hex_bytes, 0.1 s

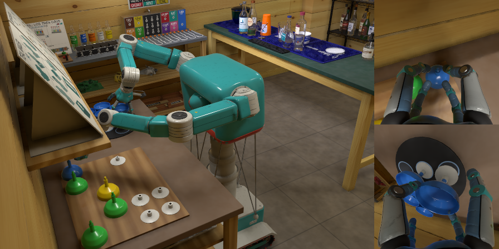R -362 740 1487, -39 88 25, -54 0 -84, 76, tips 0 -47 123, 76 0 121, 0 42 123, -75 0 122. L -491 753 1134, -76 64 -10, -54 -54 64, 36, tips 0 25 123, 25 0 123, 0 -24 123, -24 0 123. Base. Camera 871, -2 49 87, 100 5 0

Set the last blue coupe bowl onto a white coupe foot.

80080080080080080083B800800800800800800800800800800800800800800800800800800B64800800800800800800800800800800800800800800800
